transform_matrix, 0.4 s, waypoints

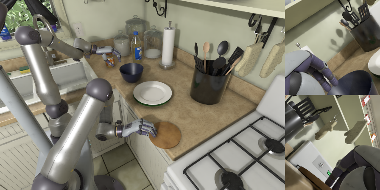R 466 -89 13, 78 -39 -50, 49 -14 86, 13, tips 17 35 137, 24 66 138, 5 63 138, -13 59 134. L 416 449 162, 48 -7 -87, -86 14 -49, 42, tips 17 -20 137, 25 -79 138, 6 -79 138, -14 -78 134. Camera 256 -548 656, 26 74 -62, 94 -35 -2
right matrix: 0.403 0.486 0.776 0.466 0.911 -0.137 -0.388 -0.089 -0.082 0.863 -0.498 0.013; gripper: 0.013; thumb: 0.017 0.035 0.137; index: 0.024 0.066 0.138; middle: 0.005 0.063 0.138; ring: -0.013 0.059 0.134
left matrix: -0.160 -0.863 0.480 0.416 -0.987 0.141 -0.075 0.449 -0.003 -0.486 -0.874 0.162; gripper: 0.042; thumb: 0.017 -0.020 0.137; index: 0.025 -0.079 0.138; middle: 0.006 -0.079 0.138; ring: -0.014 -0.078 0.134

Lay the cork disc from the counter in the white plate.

right matrix: 0.403 0.487 0.775 0.466 0.911 -0.138 -0.388 -0.089 -0.082 0.862 -0.499 0.012; gripper: 0.000; thumb: 0.018 0.055 0.131; index: 0.023 0.054 0.134; middle: 0.005 0.058 0.135; ring: -0.013 0.056 0.132
left gripper: 0.036; thumb: 0.017 -0.026 0.136; index: 0.025 -0.075 0.137; middle: 0.005 -0.076 0.138
